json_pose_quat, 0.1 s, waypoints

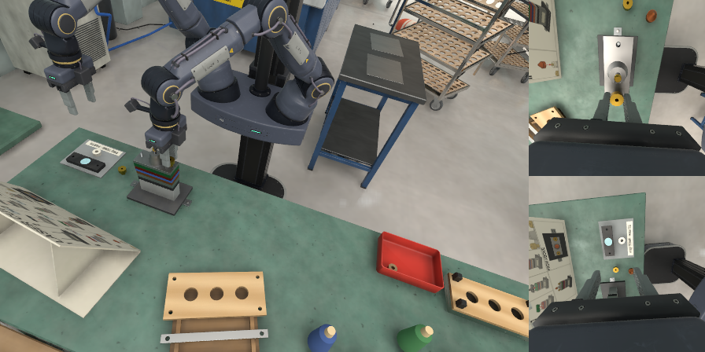R 489 -369 1032, 0 0 -100, -100 0 0, 60. L 524 -87 976, 0 0 -100, -100 6 0, 24. Base. Camera 1032 253 1576, -68 -10 -73, -31 94 16
{"right": {"position": [0.489, -0.369, 1.032], "rotation": [0.000, -0.708, 0.706, -0.001], "gripper": 0.060}, "left": {"position": [0.524, -0.087, 0.976], "rotation": [0.002, 0.686, -0.727, -0.001], "gripper": 0.024}, "base": [0.000, 0.000, 0.000]}

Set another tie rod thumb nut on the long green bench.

{"right": {"position": [0.490, -0.370, 1.031]}, "left": {"position": [0.524, -0.087, 0.978], "rotation": [0.002, 0.842, -0.539, -0.001], "gripper": 0.000}, "base": [0.001, 0.001, 0.000]}
